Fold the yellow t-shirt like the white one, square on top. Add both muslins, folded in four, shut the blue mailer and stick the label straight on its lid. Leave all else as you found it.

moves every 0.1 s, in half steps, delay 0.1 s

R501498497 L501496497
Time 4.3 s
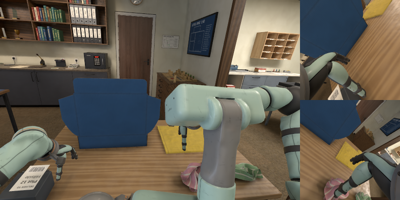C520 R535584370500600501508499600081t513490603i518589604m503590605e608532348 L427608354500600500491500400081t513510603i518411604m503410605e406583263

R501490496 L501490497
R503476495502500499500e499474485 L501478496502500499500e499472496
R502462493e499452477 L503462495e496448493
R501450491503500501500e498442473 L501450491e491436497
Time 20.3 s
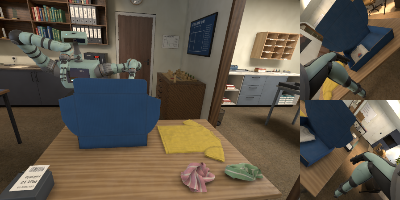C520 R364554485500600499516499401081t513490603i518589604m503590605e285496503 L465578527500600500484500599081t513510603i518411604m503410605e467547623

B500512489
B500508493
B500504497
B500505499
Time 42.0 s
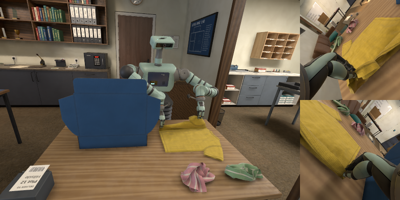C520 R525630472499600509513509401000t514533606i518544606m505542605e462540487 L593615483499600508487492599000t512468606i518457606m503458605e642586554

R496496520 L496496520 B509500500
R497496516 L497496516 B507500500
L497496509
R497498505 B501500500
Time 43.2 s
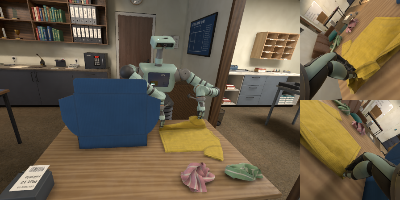C520 R525630472498599511513512402000t514533606i518544606m505542605e463539483 L593615482499599511488489599000t512468606i518457606m503458605e644585551

R499498490524500503500 L502502468524500503500
R501498489526500502500 L503506465526500502500
R501500489526500502500 L502506468525500504500
R499500492524500503500 L503508470525498504500
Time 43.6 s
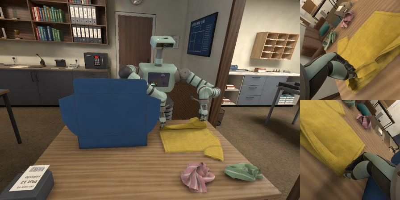C520 R526630470496596529512529405000t514533606i518544606m505542605e461540483 L594616476497596529488471595000t512468606i518457606m503458605e641582542

R501498491524500503500 L503510470524500503500
R501500491526500502500 L503512470524500503500
R499502490526500502500 L501514470524500503500
R499502490524500503500 L501516470524500503500
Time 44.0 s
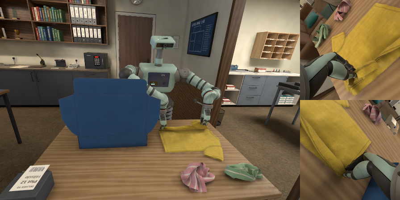C520 R526630468494588547511547413000t514533606i518544606m505542605e462543483 L595619469494588547489453587000t512468606i518457606m503458605e636581532

R499502490524500503500 L503518472524500503500
R499502492524500503500 L502524474524500503500
R499504492524500503500 L502526474524500503500
R499506492524500503500 L502528474524500503500
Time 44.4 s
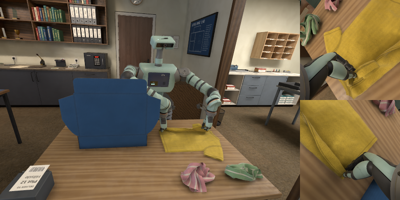C520 R526631466492578563510563423000t514533606i518544606m505542605e464548482 L596624463492577563490436576000t512468606i518457606m503458605e628580523

R499504492524500503500 L501532477522500501500
R500502494520500502500 L501526483517500501500
R499502498513500500500 L501518491513500500500
R498498501506500500500 L499506498506500500500
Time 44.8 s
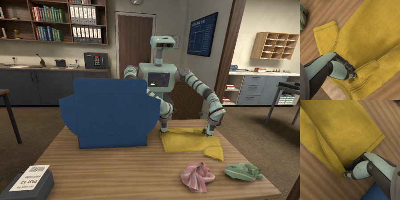C520 R527632465491566575508575435000t514533606i518544606m505542605e469554483 L596631458490565575492424565000t512468606i518457606m503458605e616580514

L498498501
L499496503
hold
hold
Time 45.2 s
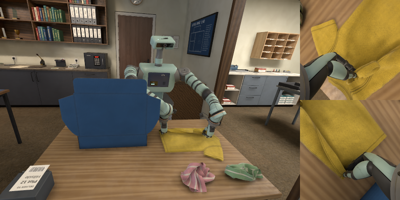C520 R527632465490564576508576436000t514533606i518544606m505542605e470555483 L596632458490564576492423564000t512468606i518457606m503458605e613580512

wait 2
Rt503531485i498480490 Lt504469485
Rt501520491i499489495m499499498 Lt503479491i499511495m500502497
Rt500499498i500508500m499512500 Lt501500498i500493500m500488500
Rt499484499i500518500m499515500 Lt500515499i500481500m500482500
Rt499480499i499520499m500520501 Lt500519499i499479500m501484500
Rt499481500i500516499 Lt500518500i498482499m501486500
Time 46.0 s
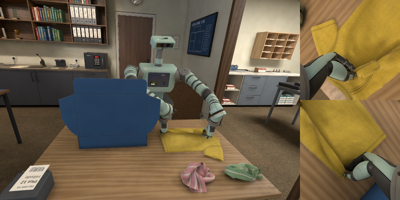C520 R527632465490565576508576436006t513532604i518550606m504551604e470555483 L596632458490564576492423564006t513469604i519452606m503449605e614580512

Rt500491500i500507500 Lt500509500i499492499m500493500
Rt500498500i500501500m500502500 Lt500502500i499498500
hold
hold
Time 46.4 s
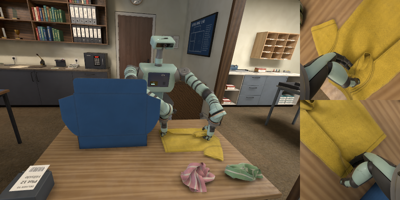C520 R527632465490565576508576436037t513515604i518564605m504564605e470555483 L596632458490564576492423564037t513485604i518436605m503437605e614580512

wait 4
R498498501
R498496494496500499500 L499494496496500499500
R500492487489500499500 L500490487491500499500
R501486478482500497500 L501486478487500498500
R504484473476500497500 L504484473485500499500
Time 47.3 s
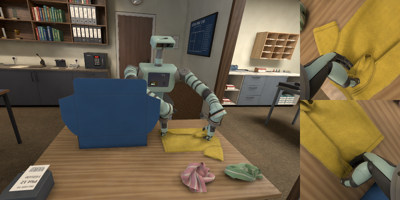C520 R527632463490567573508574433036t513515604i518564605m504563605e470554483 L597631456491567574492425566036t513485604i518436606m503437605e614579512

R504482475473498496500 L504482473482500497500
R503482476473500496500 L502482474480500496500
R503480478473500496500 L502480474476500497500
R503480482475500496500 L501478477476500497500
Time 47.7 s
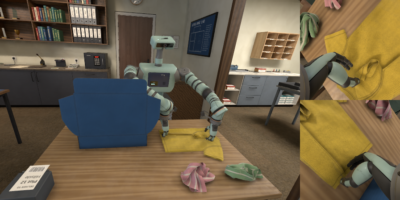C520 R528629456492580559511560421036t513515604i518564605m504563605e469549483 L598628449492576565490435575036t513485604i518436606m503437605e614578511

R503478484476500497500 L501478478476500497500
R503480484474500498500 L502478480476500497500
R505478484473500496500 L502476480476500497500
R503476484475500496500 L502476480475500496500
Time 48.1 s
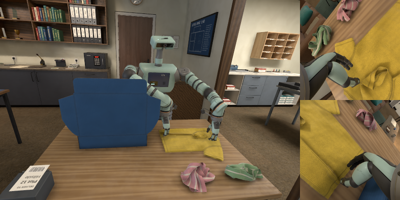C520 R529626451494590543512543411036t513515604i518564605m504563605e467544483 L598625443493586550489450586036t513485604i518436606m503437605e617578513

R503474484476500497500 L500474481475500496500
R505474484478500499500 L501474483476500497500
R504472482480502498500 L503472482476498497500
R504472480482500497500 L503472482474500498500
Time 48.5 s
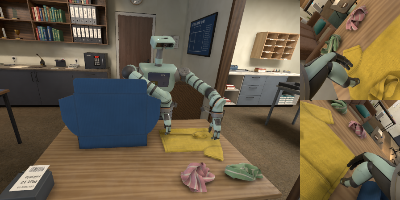C520 R531621447496596526513526404036t513515604i518564605m504563605e466539483 L599620438496594533488466593036t513485604i518436606m503437605e621578516

R504470480482500497500 L501470485474500498500
R504468480480500498500 L501468485476500497500e507508508
R504466482480500498500 L501466485476500497500
R504466482482500497500 L502468487478500497500
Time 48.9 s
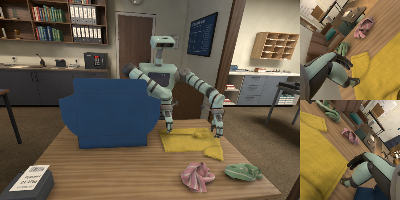C520 R532615441498599512513513402036t513515604i518564605m504563605e467535484 L600614433498599515487485598036t513485604i518436606m503437605e624579519

R503472484484500497500 L503472491480500496500
R503478489489500497500 L502480493484500497500
R501486496 L499488496
R498494501498500501500 L498494501
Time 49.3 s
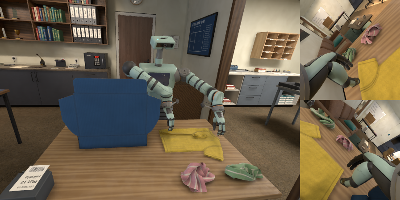C520 R534609437500600501513501401036t513515604i518564605m504563605e467532485 L601609430500600500487500599036t513485604i518436606m503437605e626579521

R496498501
hold
hold
hold
R499502498 L499498515
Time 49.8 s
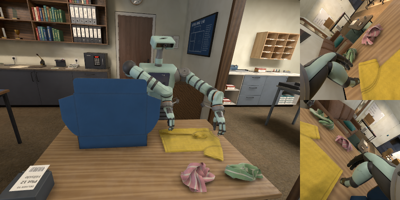C520 R534609437500600500513500401036t513515604i518564605m504563605e467532485 L601609429500600500487500599036t513485604i518436606m503437605e626579521

R499508492499502498500 L501498529
R499514485499504498500 L504500543
R500516481500504500500 L503502554
R500518481500504500500 L502506558
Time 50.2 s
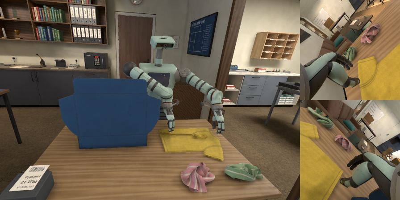C520 R534611434500600500512500401036t513515604i518564605m504563605e468534484 L602609435500600499487501599036t513485604i518436606m503437605e630580525

R499520484498506501500 L501506559
R497522484 L498506558
R497522484499504498500 L495508556
R497522486499506498500 L495510554
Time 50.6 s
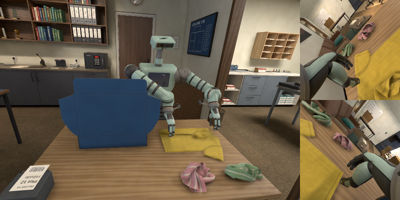C520 R534616430499600500508500400036t513515604i518564605m504563605e471539484 L602611447500600499487501599036t513485604i518436606m503437605e636582534

R496520487 L495510554
R494522489500504500500 L493510555
R497522491500506500500 L489512554
R495524491 L489514554
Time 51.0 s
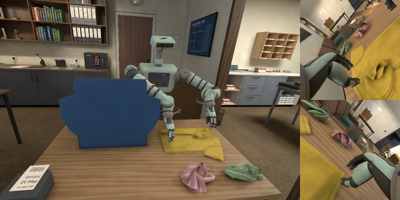C520 R534622427500600500505500400036t513515604i518564605m504563605e473544483 L601614459500600499487501599036t513485604i518436606m503437605e641582543

R493524492497504499500 L486516553
R492524494497506499500 L483518552
R492524494500506500500 L482518548
R492520496 L485516539
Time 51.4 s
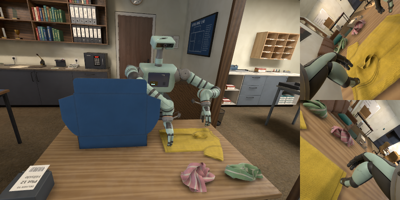C520 R533628424500600500501500400036t513515604i518564605m504563605e475549483 L599618470500600499487501599036t513485604i518436606m503437605e644583550

R493514498500502500500 L489512529
L493504517
hold
hold
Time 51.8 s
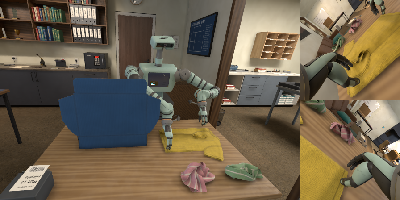C520 R532631423500600500499500400036t513515604i518564605m504563605e476552484 L596622477500600499487501599036t513485604i518436606m503437605e645584554

hold
L492506501
L487518500
L485526499
L482530497
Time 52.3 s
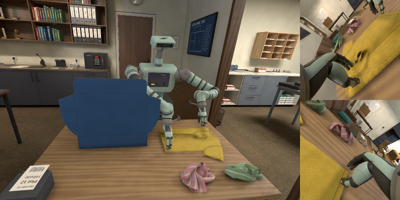C520 R532631424500600500499500400036t513515604i518564605m504563605e476552484 L595624476500600500487500599036t513485604i518436606m503437605e644586554

L484530497502500499500
L487524494
L492518484500500500500
R499498503 L498514473
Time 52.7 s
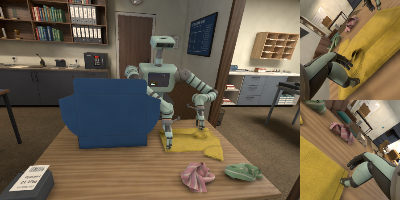C520 R532631423500600500499500400036t513515604i518564605m504563605e476552484 L592631475500600501487499599036t513485604i518436606m503437605e641591552

L502506468
L503502465
L503498463
L501496464
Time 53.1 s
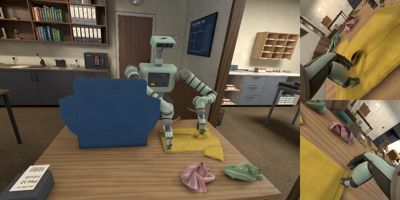C520 R532632423500600500499500400036t513515604i518564605m504563605e476552484 L593633468500600501487499599036t513485604i518436606m503437605e638593548

L503496465
L503496465
L503496463
L503496463
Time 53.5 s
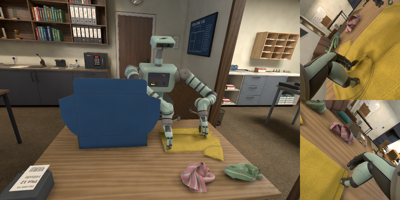C520 R532632423500600500499500400036t513515604i518564605m504563605e476552484 L594633460500600501487499599036t513485604i518436606m503437605e635593543

L503496463
L503496465
L505494465
L505490463
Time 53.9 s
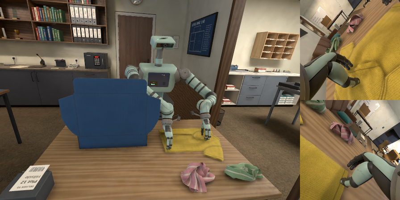C520 R532632423500600500499500400036t513515604i518564605m504563605e476552484 L595633451500600501487499599036t513485604i518436606m503437605e632593537

L505488463
L503486465
L505484471
L504482475
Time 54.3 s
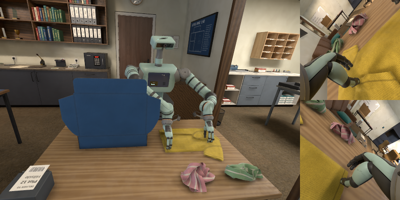C520 R532632423500600500499500400036t513515604i518564605m504563605e476552484 L596632443500600501487499599036t513485604i518436606m503437605e629591531

L505476477
L506470479
L506464481
L505460484
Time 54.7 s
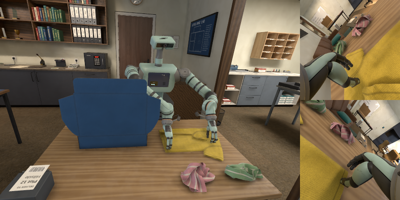C520 R532632423500600500499500400036t513515604i518564605m504563605e476552484 L598628437500600501487499599036t513485604i518436606m503437605e627588527

L505464490
L503472495
L499484498
L498492501
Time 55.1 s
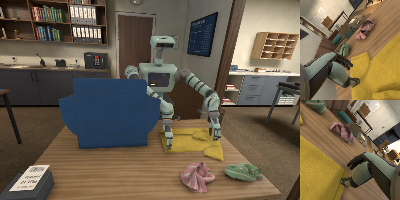C520 R532632423500600500499500400036t513515604i518564605m504563605e476552484 L599621434500600500487500599036t513485604i518436606m503437605e627585525

hold
hold
R496498501 L499498490
R494500502500498500500 L499498477
R495502504500496500500 L499502466
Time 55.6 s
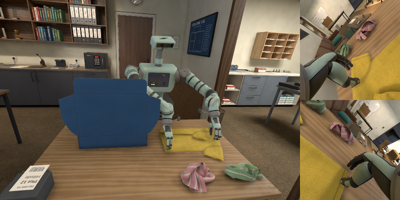C520 R532632423500600500499500400036t513515604i518564605m504563605e476552484 L600621433500600501487499599036t513485604i518436606m503437605e626585524

R495502504499494498500 L501506458
R494504502499494498500 L502508455
R497504503498494501500 L501512460
R497504503498494501500 L503516463
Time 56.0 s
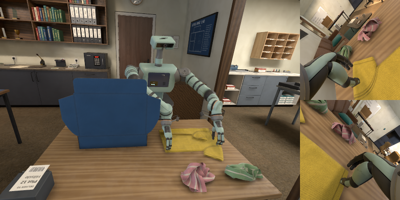C520 R531633423501600500503500400036t513515604i518564605m504563605e475553483 L600622424500600501487499599036t513485604i518436606m503437605e620583518

R499504503500496500500 L502518468
R499506503 L501520472
R497506505 L502524474497500499500
R497504503 L502532480
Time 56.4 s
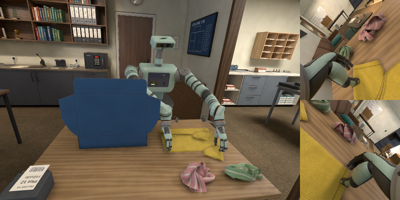C520 R531635423500600500506500400036t513515604i518564605m504563605e475554483 L601627416500600501487499599036t513485604i518436606m503437605e612582512

R499504503 L500534487
R499504503 L498530494
R497504503 L498520501
L499508504
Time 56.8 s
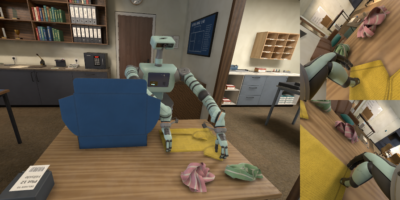C520 R531636423500600500506500400036t513515604i518564605m504563605e475555484 L602635412500600500487500599036t513485604i518436606m503437605e605582508

hold
R499496503 L497496505
hold
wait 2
L497494505
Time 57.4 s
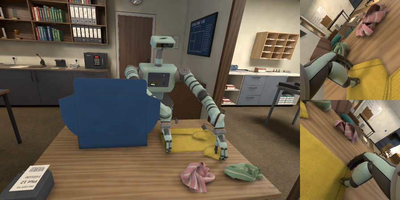C520 R531637423500600500506500400036t513515604i518564605m504563605e475556484 L602637412500600500487500599036t513485604i518436606m503437605e604582508

hold
L497494505
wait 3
R499498503 L497498505
R499502503 L497502505
R497504503 L499502504
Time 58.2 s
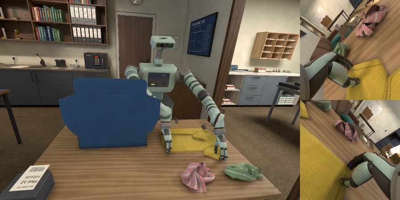C520 R531637423500600500506500400036t513515604i518564605m504563605e475556484 L601637412500600500487500599036t513485604i518436606m503437605e605582508

R497504503 L499502504
L497504505
hold
L499502503t500501500
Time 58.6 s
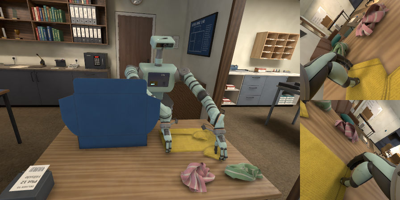C520 R531637424500600500506500400036t513516604i518564605m504564605e475557484 L601637412500600500487500599036t513484604i517436606m503436605e604582508

hold
Rt500499501 Li500501499
hold
Rt499498501 Li501501500
Rt499498500
hold
Lt500501501m501499501
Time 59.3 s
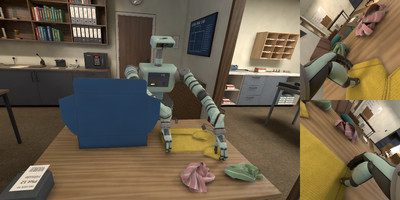C520 R531637424500600500506500400036t513516605i518564605m504563605e475557484 L601638412500600500487500599036t513485604i518437605m503437605e604582508

Rt499502500i500497500m500498501 L497502505t500498500i500503500m500502500
R499502504t500504500i500495500m500496500 L498504507t500495500i500505500m500505500
R499502509t500505500i500495500m500495500 L497504509t500495500
R497504509t500505500i500495500m500495500 L497502511i500505500m500505500
R498504507t500504500i500495500m500495500 L499502511t501496500i500505500m500505500
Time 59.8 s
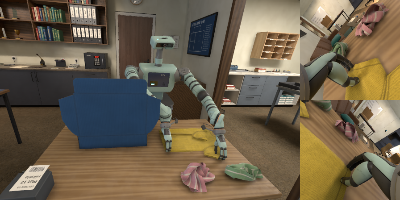C520 R531637424500600500506500400029t513518604i518560605m504560605e475556484 L601637413500600500487500599029t512482604i518440605m503440605e605583509

R498504507t500504500i500495500m500495500 L499502509t501496500i500505500
R499504509i500495500m500495500 L497504509t500497500i500505500m500505500
R497502509t500503500i500494500m500495500 L497502511t500497500i500505500m500505500
R497504509t500503500i500494500m500496500 L497502511t500497500i500505500
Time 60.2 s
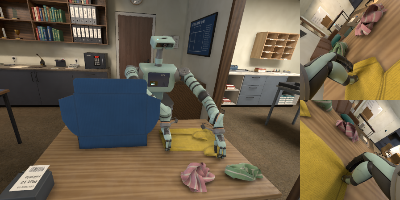C520 R531637426500600500506500400019t513523604i518554605m504554605e475556484 L601637414500600500487500599019t512477604i518446605m503445605e607584510

R499504509t500502501i500494500m500496501 L497504511t500497500i500505500m500505500
R499502509t499502501i500494500m500496501 Li500505500m500504500
R498504507t500502500i500494499m500495500 L498502507t500498501i500505500m500504500
R499504504t500504500i500493499m500495500 Lt500498501i500505500m500505500
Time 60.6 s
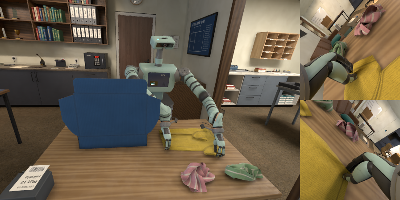C520 R531637427500600499506499400008t513528604i518548606m504549605e474555483 L601638415500600500487500599009t512472604i518451605m504451605e609585512

Ri500493499m500495500 Lt500497500i500505500
Rt500504500m500495500 Lt500495500i500506499m500505500
Rt500505500i500494498m500495500 Lt500495500i500506499m500505500
R499504503t500501499m500494499 Lt500494500i499506498m500505500
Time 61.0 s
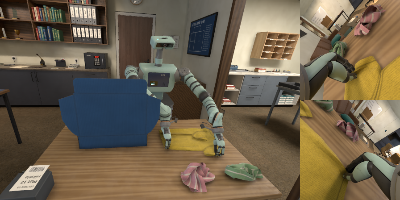C520 R531637427500600499506499400002t513530605i518543606m504545606e474555483 L601637416500600500487500599002t512470605i518456606m503455605e609585512

Rt500503499i500497499m500497499 Lt500499499m500506499
Rt501513495i498491496m500496497 Lt501491497i499506498m500503498
R499504503t502523491i497485493m500494496 Lt502480492i498512495m501506496
Rt503530486i497481490m501491494 Lt504471487i498518491m501508495
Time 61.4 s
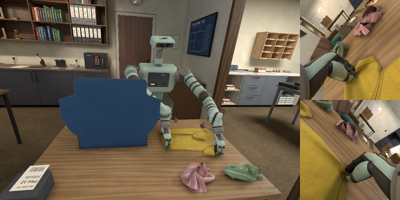C520 R531637427500600500506500400001t513529605i518542605m503542606e474555483 L601637416500600500487500599000t512471605i518457606m503459606e609585512

Rt503529487m501491495 Lt504469486i498519490m501509495
hold
hold
hold
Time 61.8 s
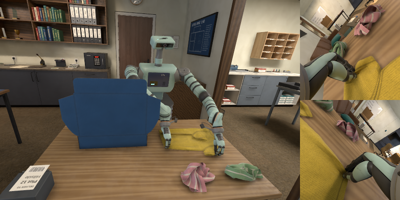C520 R531637427500600500506500400000t513530605i518542605m504542605e474555483 L601637416500600500487500599000t512469605i518458606m505458605e609585512

L499504503
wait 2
R499500503 L500496506498500501500
R499496503498498501500 L501486510
R497492505496498499500 L500472513496500499500
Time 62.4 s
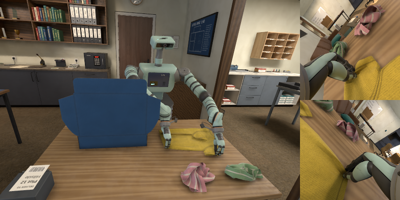C520 R531637427500600500506500400000t514530605i518542605m504542605e474554483 L601637416500600499487501599000t512469605i518457606m505458606e610586513

R496486508496496499500 L497460518494500500500
R497482509496496499500 L497460524494500500500
R497484509494496500500 L498462526494500500500
R497486509494498500500 L496466527494500500500
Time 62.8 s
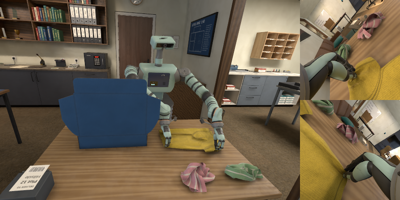C520 R531635428500600496509496400000t514531605i518542605m504541605e472552483 L601630420500600495487505599000t512469605i518457606m505458606e616587517

R497486509493498498500 L494468525493500498500
R497488509491498499500 L494470527491500499500
R497490509489498499500 L495470529489500499500
R497490511489498499500 L494472534491500499500
